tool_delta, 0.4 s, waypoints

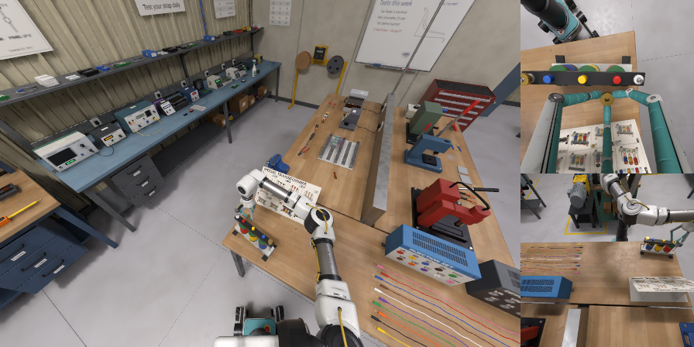R -69 936 524, 0 100 0, -37 0 93, 22, tips 0 -18 198, 14 9 198, -15 9 199. Base. Camera 1137, 0 73 68, 100 0 0

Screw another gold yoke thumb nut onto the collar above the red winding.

R552557497499500482485t500508498i488495496m514492494 B500500500
